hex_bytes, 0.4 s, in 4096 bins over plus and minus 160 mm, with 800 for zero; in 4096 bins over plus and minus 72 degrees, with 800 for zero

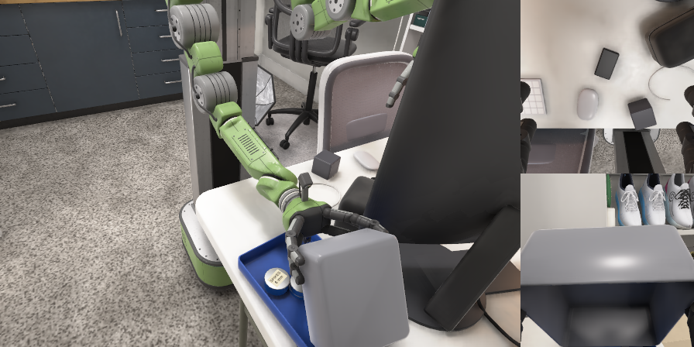R 151 415 341, 36 -17 -92, -93 1 -37, 126, tips 19 -83 139, 18 75 142, -18 74 145, -18 -80 142. L 384 297 702, 0 100 0, -88 0 -47, 126, tips 18 74 147, 18 -74 147, -18 -74 147, -18 74 147. Camera 1391, 3 60 80, 100 -5 0

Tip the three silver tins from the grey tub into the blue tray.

7E87F87F880D82C805003800800800800800800800800800800800800800800800800800800000800800800800800800800800800800800800
